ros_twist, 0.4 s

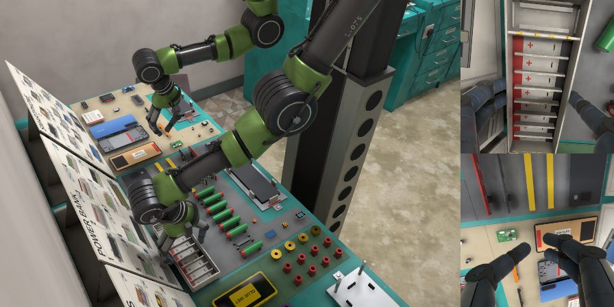R 323 -292 904, 20 -2 -98, 98 2 20, 16, tips 0 -17 145, 12 16 147, -12 16 147. L 461 90 831, 0 0 -100, -100 0 0, 75, tips 0 48 145, 12 -45 146, -12 -45 146. Base. Camera 695 623 1670, -42 -61 -67, -83 56 2

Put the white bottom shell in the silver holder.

right_twist: {linear: {x: 0.000, y: 0.000, z: 0.000}, angular: {x: 0.00, y: 0.00, z: 0.00}}
right_gripper: {position: 0.016}
right_thumb: {thumb_x: 0.000, thumb_y: 0.000, thumb_z: 0.000}
right_index: {index_x: 0.000, index_y: 0.000, index_z: 0.000}
right_middle: {middle_x: 0.000, middle_y: 0.000, middle_z: 0.000}
left_twist: {linear: {x: 0.000, y: -0.001, z: 0.018}, angular: {x: 0.00, y: 0.00, z: 0.00}}
left_gripper: {position: 0.057}
left_thumb: {thumb_x: 0.000, thumb_y: -0.068, thumb_z: -0.012}
left_index: {index_x: 0.000, index_y: 0.040, index_z: -0.005}
left_middle: {middle_x: 0.000, middle_y: 0.040, middle_z: -0.005}
cmd_vel: {linear: {x: 0.000, y: 0.000}, angular: {z: 0.000}}
